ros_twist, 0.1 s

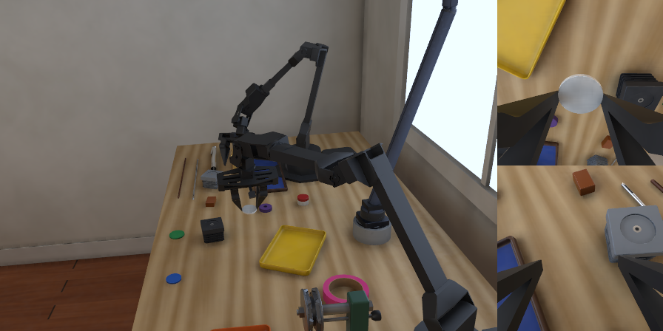R 312 -447 71, 32 54 -78, 85 -53 -1, 66. L 325 -38 123, -2 -31 -95, 100 -3 -1, 37. Camera 456 1008 689, -12 -91 -40, -99 16 -6

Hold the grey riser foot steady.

right_twist: {linear: {x: 0.143, y: -0.080, z: 0.003}, angular: {x: -0.05, y: 0.02, z: -0.01}}
right_gripper: {position: 0.066}
left_twist: {linear: {x: 0.000, y: 0.000, z: 0.000}, angular: {x: 0.00, y: 0.00, z: 0.00}}
left_gripper: {position: 0.035}
